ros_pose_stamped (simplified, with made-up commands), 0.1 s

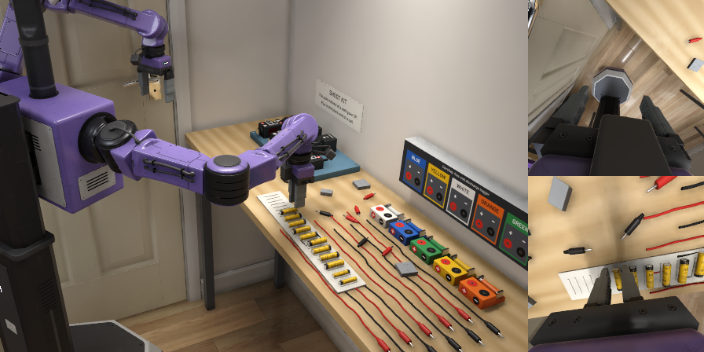R 429 -505 42, 0 0 -100, -51 -86 0, 22. L 440 19 226, 0 0 -100, 0 -100 0, 94. Base. Camera -684 -1182 823, 72 51 -48, 58 -81 1
right_pose: {position: {x: 0.4293, y: -0.5051, z: 0.0422}, orientation: {x: 0.965, y: -0.263, z: 0.002, w: 0.001}}
right_gripper: {position: 0.0217}
left_pose: {position: {x: 0.4402, y: 0.0194, z: 0.2265}, orientation: {x: -1.000, y: -0.001, z: 0.000, w: 0.002}}
left_gripper: {position: 0.0940}
base: {forward: 0.0000, left: 0.0000, turn_left: 0.000}

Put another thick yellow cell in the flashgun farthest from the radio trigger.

right_pose: {position: {x: 0.4295, y: -0.5054, z: 0.0280}, orientation: {x: 0.966, y: -0.259, z: -0.002, w: -0.001}}
left_pose: {position: {x: 0.4402, y: 0.0197, z: 0.2265}, orientation: {x: -1.000, y: -0.001, z: 0.000, w: 0.002}}
